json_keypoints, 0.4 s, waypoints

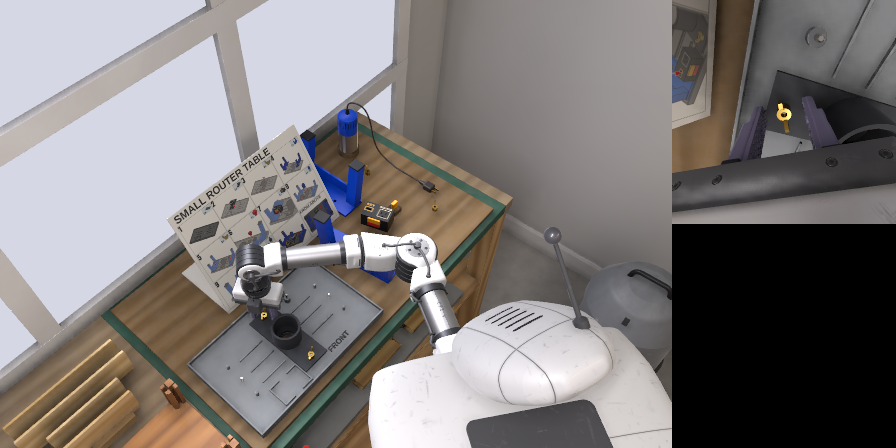R 651 380 48, 0 0 -100, -36 -93 0, 41. Base. Camera -170 291 1392, 62 -8 -78, -17 -98 -4
{"arm": {"points": [650.7, 380.3, 168.0, 661.9, 408.7, 48.0, 639.7, 351.6, 48.1]}, "base": [0.0, 0.0, 0.000]}

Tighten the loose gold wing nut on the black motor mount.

{"arm": {"points": [652.9, 386.2, 173.4, 664.3, 414.9, 53.4, 641.8, 357.4, 53.4]}, "base": [0.0, 0.1, 0.000]}
